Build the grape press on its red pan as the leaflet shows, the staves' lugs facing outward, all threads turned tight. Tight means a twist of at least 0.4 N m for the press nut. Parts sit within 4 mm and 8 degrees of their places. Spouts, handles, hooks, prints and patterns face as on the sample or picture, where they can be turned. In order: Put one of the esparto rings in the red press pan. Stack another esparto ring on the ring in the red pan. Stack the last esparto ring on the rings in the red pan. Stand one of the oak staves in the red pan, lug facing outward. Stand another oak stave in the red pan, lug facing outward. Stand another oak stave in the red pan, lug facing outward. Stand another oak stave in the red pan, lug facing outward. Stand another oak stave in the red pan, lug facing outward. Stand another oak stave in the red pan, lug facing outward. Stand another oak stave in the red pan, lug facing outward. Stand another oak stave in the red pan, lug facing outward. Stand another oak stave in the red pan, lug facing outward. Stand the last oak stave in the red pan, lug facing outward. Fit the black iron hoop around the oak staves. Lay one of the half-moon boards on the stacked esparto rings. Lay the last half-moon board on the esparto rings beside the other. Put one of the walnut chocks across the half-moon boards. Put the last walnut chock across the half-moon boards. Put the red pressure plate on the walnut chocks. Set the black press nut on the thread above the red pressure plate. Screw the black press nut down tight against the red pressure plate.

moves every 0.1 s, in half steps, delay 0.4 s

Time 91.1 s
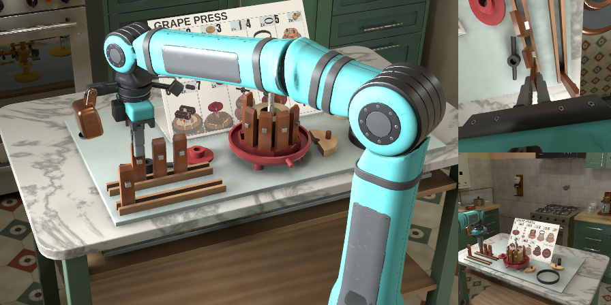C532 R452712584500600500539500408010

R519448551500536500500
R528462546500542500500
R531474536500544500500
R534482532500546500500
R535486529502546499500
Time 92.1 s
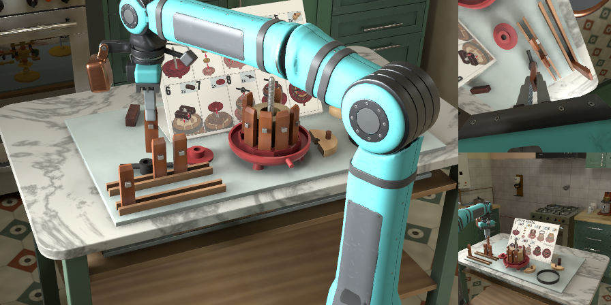C532 R460697597500600500498500400010

R542496521502544499500
R541496519502544499500
R543498519500544500500
R545498518500544500500
R546500519500544500500
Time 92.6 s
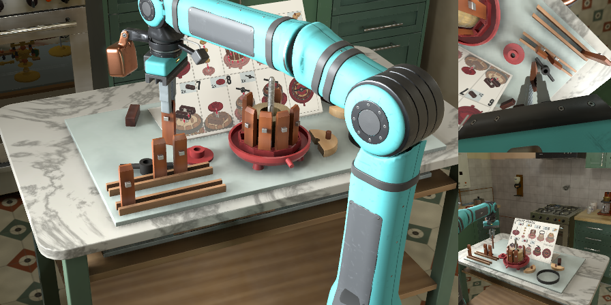C532 R469696602500600500462500407010

R547500519502546499500
R547500519500546500500
R549500518500544500500
R552502519500544500500
R552502519502544499500
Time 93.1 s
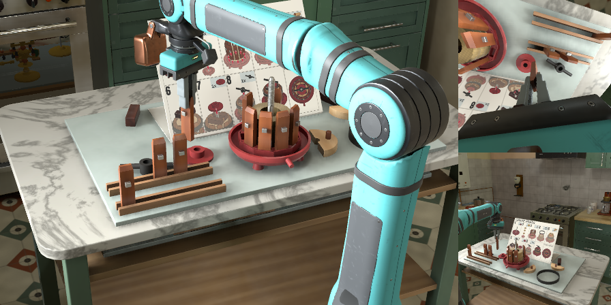C532 R478696607500600500432500426010

R555502519502544499500
R557504520499544498500
R562506520499544498500
R562508520499540498500
R558508518502530499500
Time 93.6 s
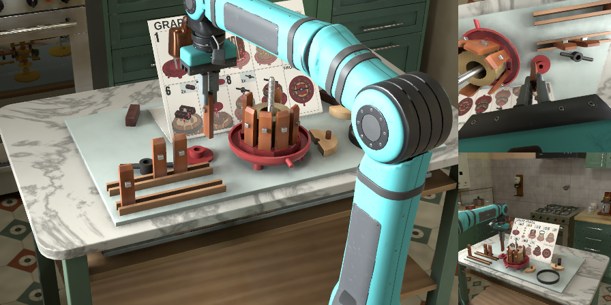C532 R490697612500600500410500456010

R550506515500520500500
R534504510500510500500
R521502505
hold
hold
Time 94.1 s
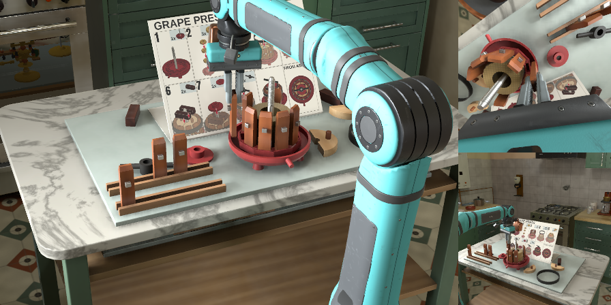C532 R503699617500600500401500487010

hold
hold
hold
hold
R498498496
hold
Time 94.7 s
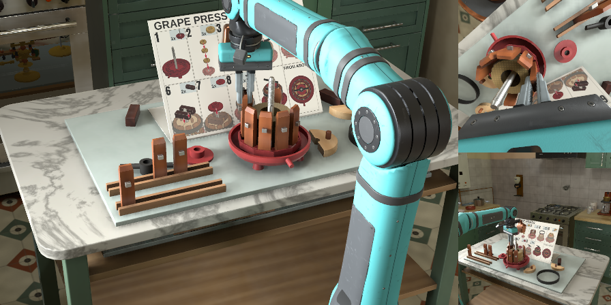C532 R508700618500600500400500491010

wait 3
R502498499
R504500498
R502504499
R501508497
R501512497
R501512497
R502512499
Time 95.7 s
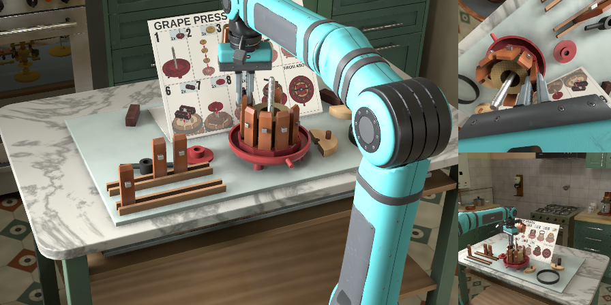C532 R508700618500600500400500491010

R501510497
R502510499
R501510497
hold
R499502498500500500522
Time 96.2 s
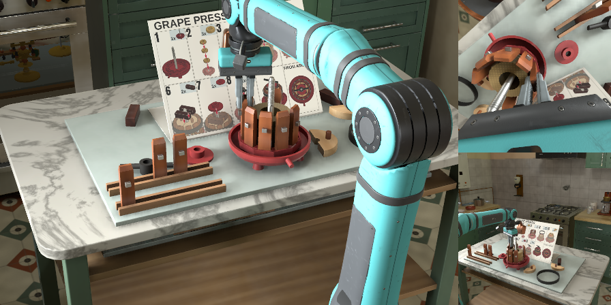C532 R508703618500600500400500491010

hold
hold
hold
hold
hold
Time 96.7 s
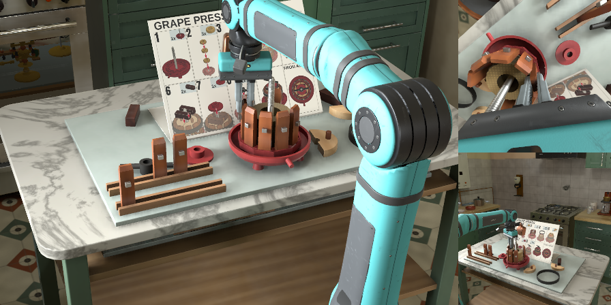C532 R508705618500600500400500491022

R501496497
R501480497
R498460496502502499500
R484444481502512499500
R464440464500522500500
R445452445500534500500
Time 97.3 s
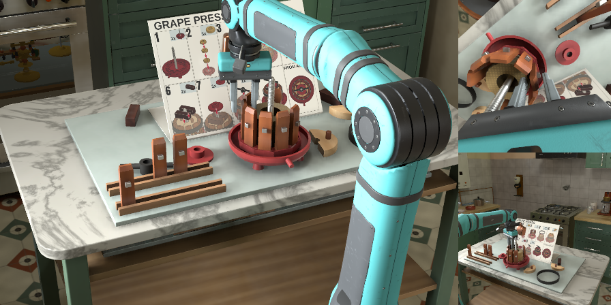C532 R508705618500600499400500491032

R434470435500540500500
R430486428500544500500
R428494429499544503500
R429496431499544503500
R429498431500544500500
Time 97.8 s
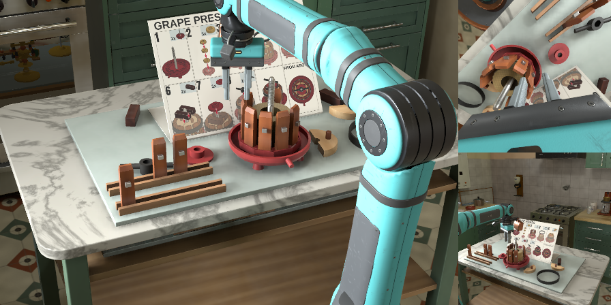C532 R502694613501600500400501503032

R429498431500544500500
R428500429498544501500
R429500431499544503500
R429502431498544501500
R429504431498544501500
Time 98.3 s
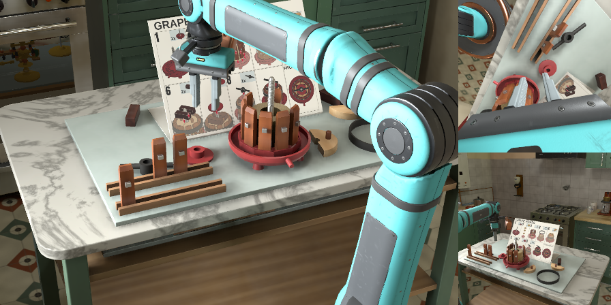C532 R486693597501600500408500538032

R428506429498544501500
R428508429501544502500
R429510431501544502500
R434514435498540501500
R442520442498536501500
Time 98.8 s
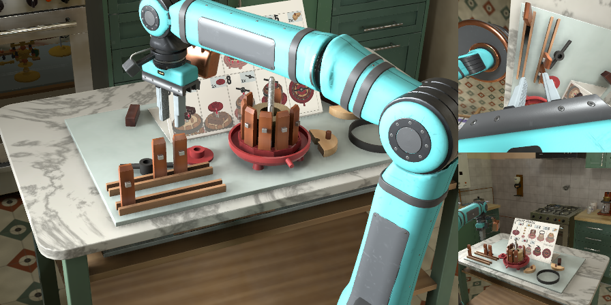C532 R469693581501600500427501568032

R455526455498528501500
R469528471498520501500
R486520485
R496512493
R501504497
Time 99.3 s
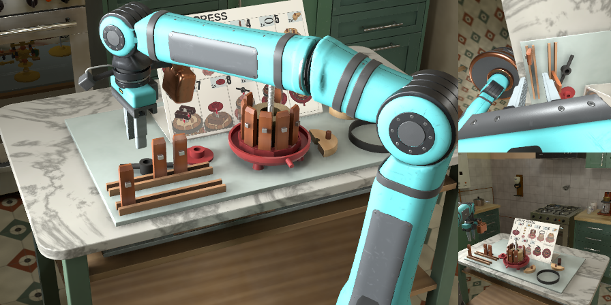C532 R453696566501600500453500588032

hold
hold
hold
hold
hold
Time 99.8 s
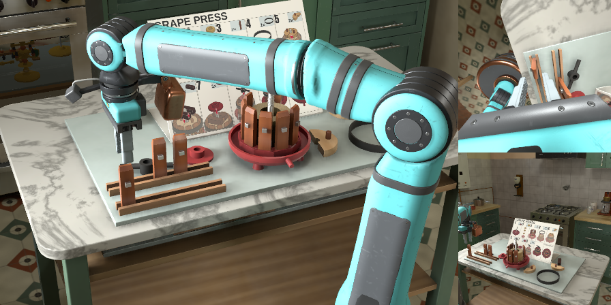C532 R449701562501600500461501592032

hold
hold
R504498500
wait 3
R502510499
R502524499
R502540499
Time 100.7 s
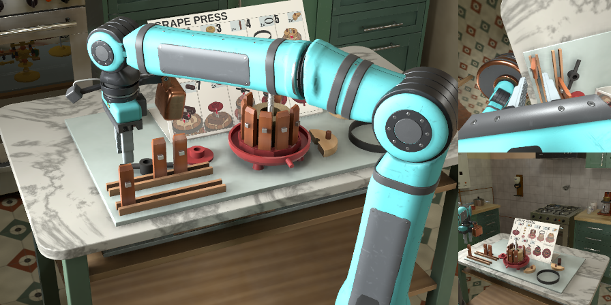C532 R449701562500600499461501592032

R502546499501500502500
R502540499
R502528499
R502514499
hold
hold
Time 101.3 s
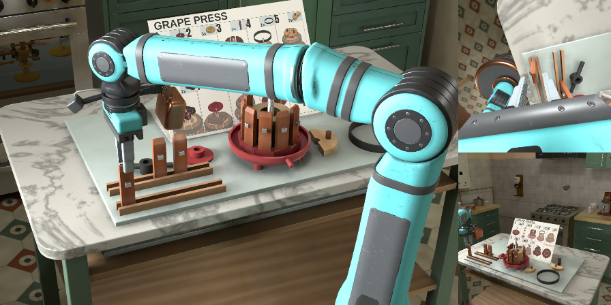C532 R449708562500600500461501592032

R501498497500500500468
hold
hold
hold
R502496499
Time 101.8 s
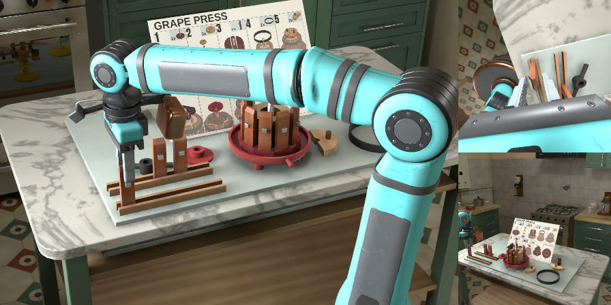C532 R449712562500600500461500592032

R502478499
R508458503
R526434516500498500500
R550420533500494500500
R569412548500486500500
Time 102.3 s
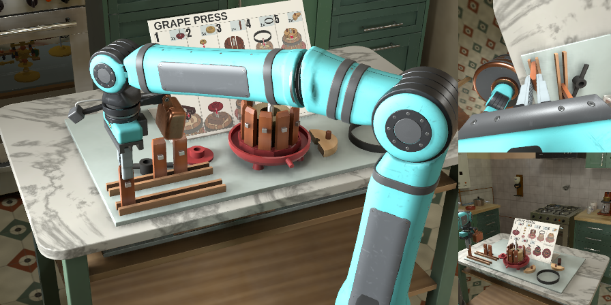C532 R449712562500600500461500592010

R577412555502480499500
R582414560502474499500
R584418560502468499500
R588420563499462498500
R589424565501460497500
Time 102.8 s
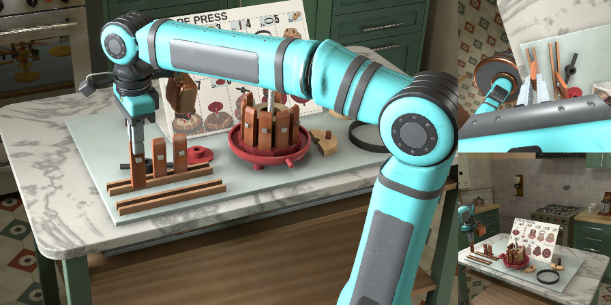C532 R456698567500600499457500590010

R588430563501458497500
R585436562502456499500
R582442560502454499500
R579448559502454499500
R577454555501454497500
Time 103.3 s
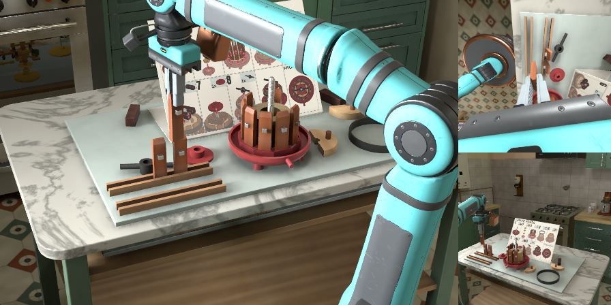C532 R475679582500600499436501576010

R574458554501454497500
R572464553501454497500
R569470552500454500500
R566474550500454500500
R565478548500456500500
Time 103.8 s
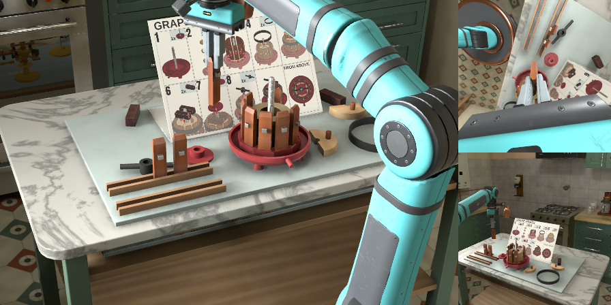C532 R494666595500600500413500549010

R561484545502456499500
R558490544502456499500
R557498543502454499500
R555504542502454499500
R554512540500454500500
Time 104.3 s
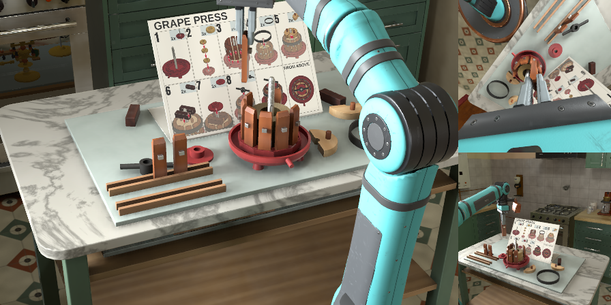C532 R509659607501600500401501514010

R551522539500456500500
R548536536500456500500
R545550536500456500500
R539572532500456500500
R533594530500458500500
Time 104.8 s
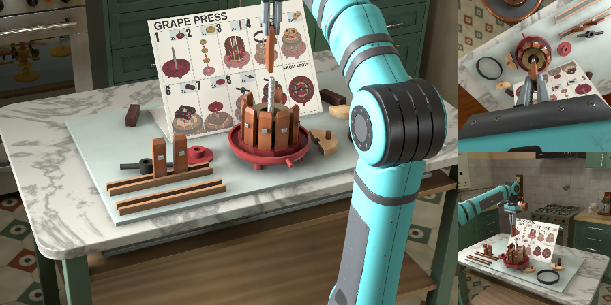C532 R522660618501600500402501478010

R525612523500466500500
R517618516500474500500
R509608509500484500500
R502590504503492501500
R498562501503496501500
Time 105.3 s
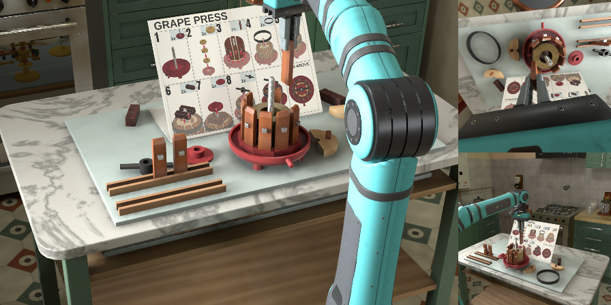C532 R532674626500600500416500445010

R499538498
R499516498
hold
hold
hold
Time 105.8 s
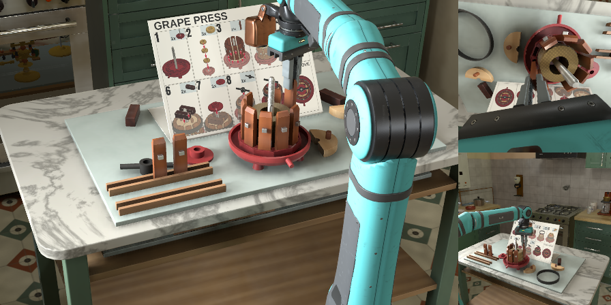C532 R534697629500600500424500435010

hold
hold
R499498498
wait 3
R500500496
R500502496
R501506497
R502510499
R500512500
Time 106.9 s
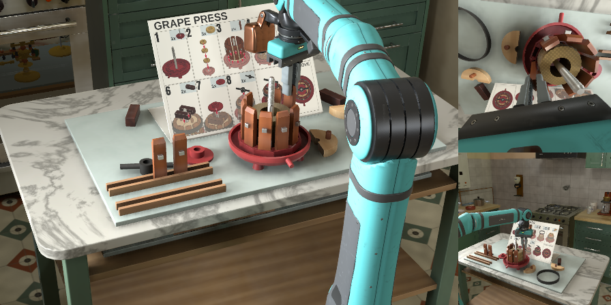C532 R534700629500600500424500435010

R499512498
R498510496
R501510497
R501510497
R501510497
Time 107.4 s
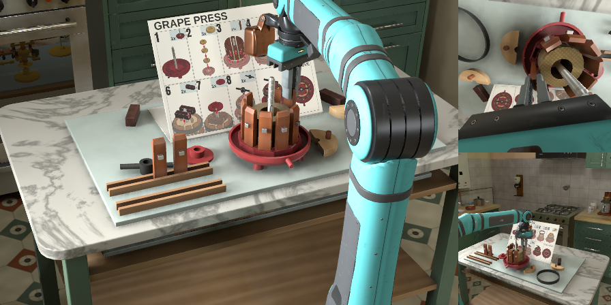C532 R534702629500600500424500435010

R499506498500500500522
hold
hold
hold
hold
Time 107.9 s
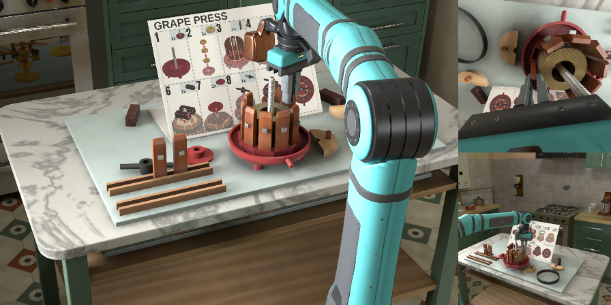C532 R534705629500600500424500435010

hold
hold
hold
hold
hold
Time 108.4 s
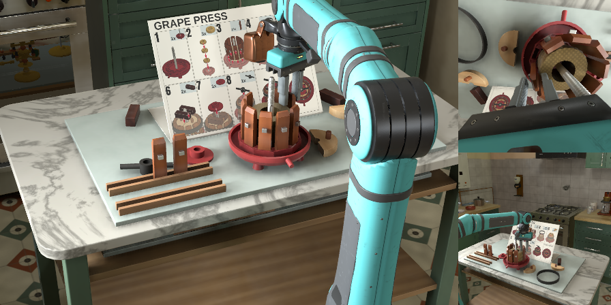C532 R534705629500600500424500435032

hold
R501480497
R497462499
R474446511500494500500
R447446520500488500500
R424458518500476500500
R414470503500466500500
R414482485500458500500
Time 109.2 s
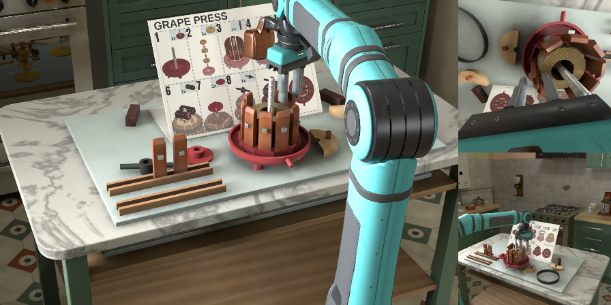C532 R534702629500600500424500435032

R419488474500458500500
R426494465500458500500
R431496461501458502500
R434500457499458503500
R434502455499458503500
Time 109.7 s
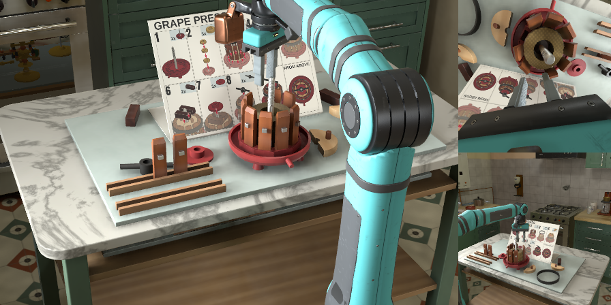C532 R518694632500600500439500421032

R433504451498458501500
R434506448500458500500
R434506444500458500500
R434508441500458500500
R434508437498458501500
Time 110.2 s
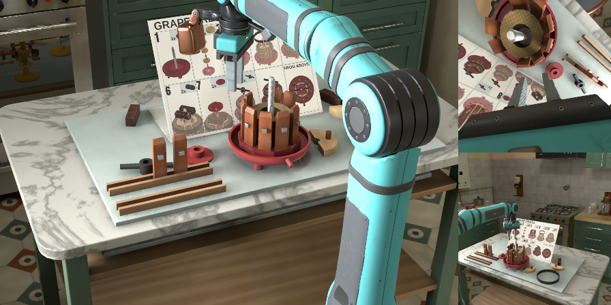C532 R501693623500600500469500405032

R434510435498458501500
R429512431499458503500
R427514427501460502500
R426514425501464502500
R433516429498470501500
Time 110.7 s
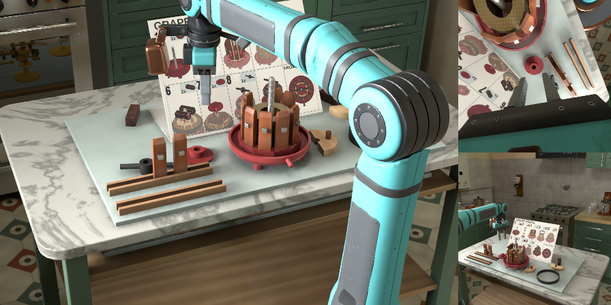C532 R486696611501600500503500400032

R445514440498480501500
R460512457498488501500
R478506473
R488504486
R496500493
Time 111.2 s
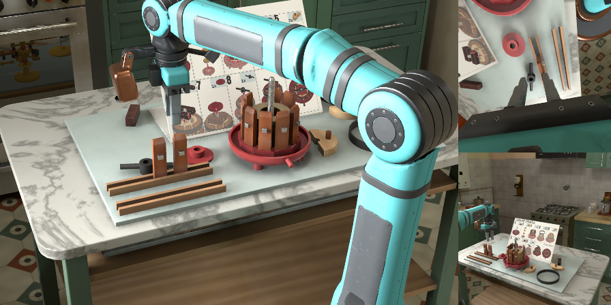C532 R469699594501600501533500406032

hold
hold
hold
hold
hold
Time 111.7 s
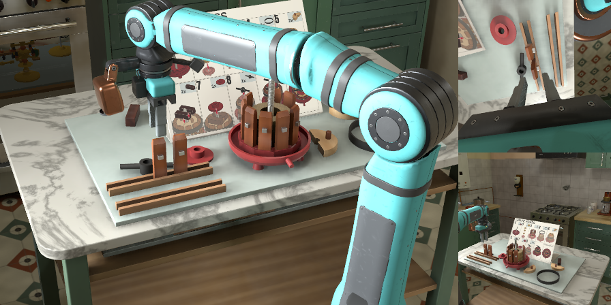C532 R463701588500600500538500408032

R503498501
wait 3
R502512499
R502526499
R502540499
R501544497
R501540497
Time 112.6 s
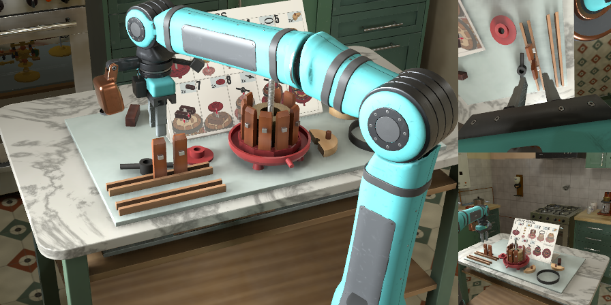C532 R463701588500600500538500408032

R502530499
R502514499
R502506499
hold
hold
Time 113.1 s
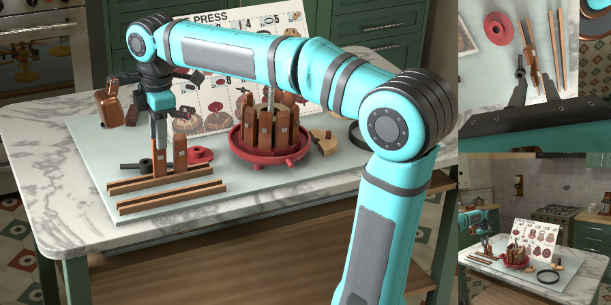C532 R463710588500600500538500408032

R502498499500500500468
hold
hold
hold
R502494499
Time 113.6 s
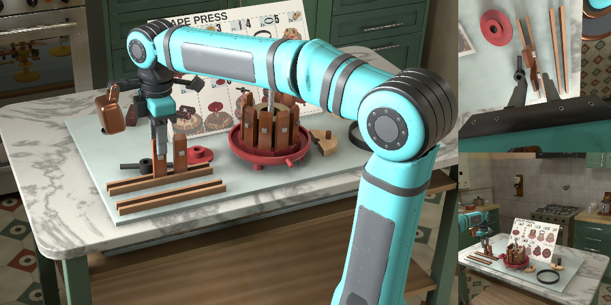C532 R463712588500600500538500408032

R502478499
R504462503
R509454527500510500500
R516458554500524500500
R521468568498536501500
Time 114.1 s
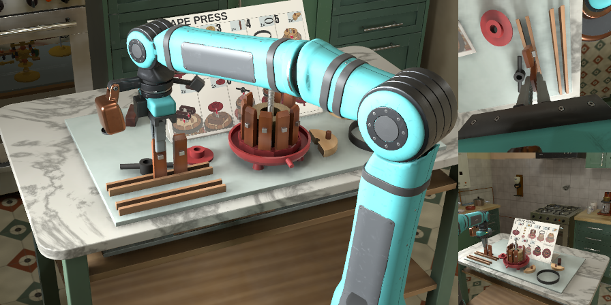C532 R463712588500600500538500408010

R524476562500540500500
R527482549500542500500
R528484542499544498500
R526486538500544500500
R525488537500544500500
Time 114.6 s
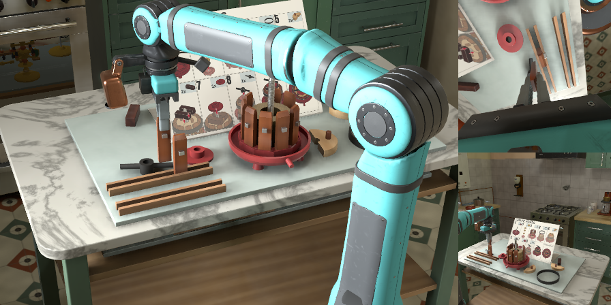C532 R466703598500600499523499403010

R526490534500544500500
R525490532500544500500
R524490530500544500500
R526490529500544500500
R528492528498544501500
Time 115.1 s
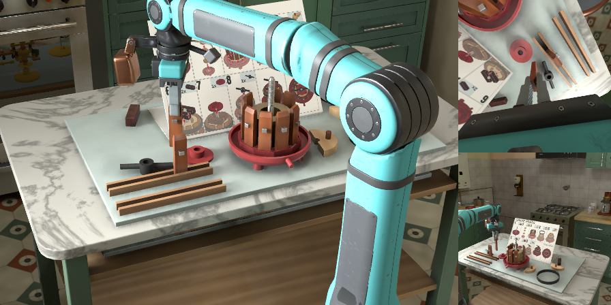C532 R471700608499600498488498401010

R527492527498544501500
R526492525500544500500
R524492526500544500500
R526492525500544500500
R525492523500544500500
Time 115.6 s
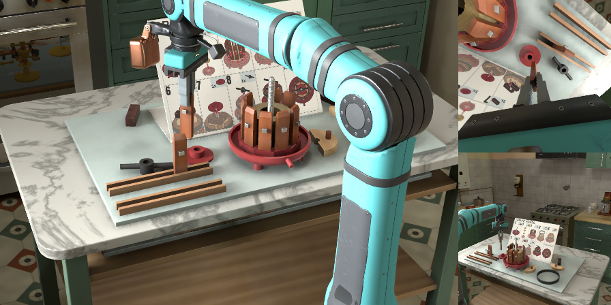C532 R477699615498600497454497411010

R527492522500544500500
R525494523502544499500
R525494523500544500500
R526494520500544500500
R525494519500544500500
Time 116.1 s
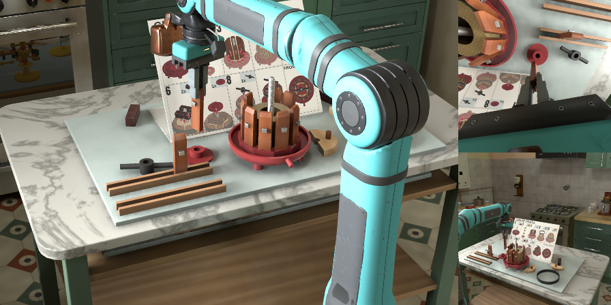C532 R482698621497600498428496431010

R527494518502542499500
R527496518502542499500
R527496518500544500500
R526496516500544500500
R526494516500544500500
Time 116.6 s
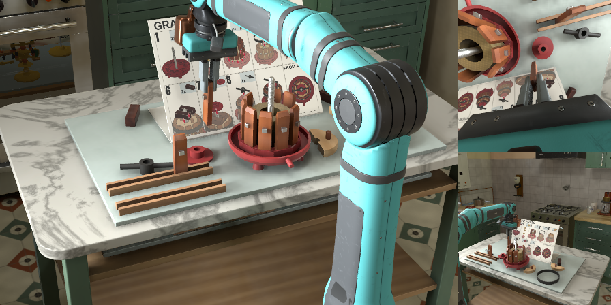C532 R489697626496600499407496464010

R526494516502544499500
R525496514500544500500
R527498513499544498500
R527498513499544498500
R528496511501544497500
